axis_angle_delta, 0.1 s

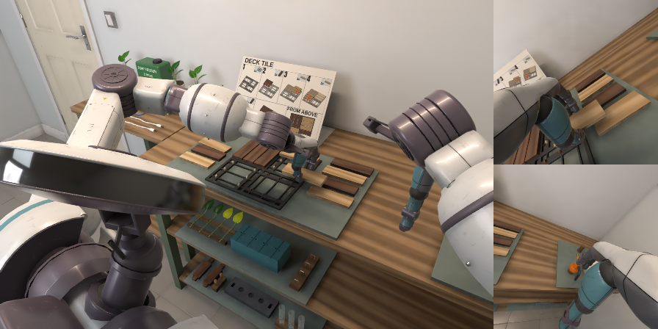R 645 -265 277, 0 0 -100, 97 -26 0, 119, tips 21 -14 152, 30 130 154, 6 130 155. L 810 150 75, 11 2 -99, -99 -10 -11, 40, tips 21 -27 153, 29 -87 154, 6 -87 154. Base. Camera 56 -382 753, 56 59 -57, 70 -72 -6

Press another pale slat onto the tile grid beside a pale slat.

right position: 0.0 0.0 -0.1; rotation: -0.58 0.82 -0.04 0.1; thumb: 0.0 0.0 0.0; index: 0.0 0.0 0.0; middle: 0.0 0.0 0.0
left position: 3.0 4.6 -0.1; rotation: 0.07 -0.87 0.49 3.1; gripper: 2.5; thumb: 0.0 -1.2 -0.2; index: 0.1 0.7 -0.2; middle: 0.0 0.4 -0.1
base: 0.0 0.0 0.0
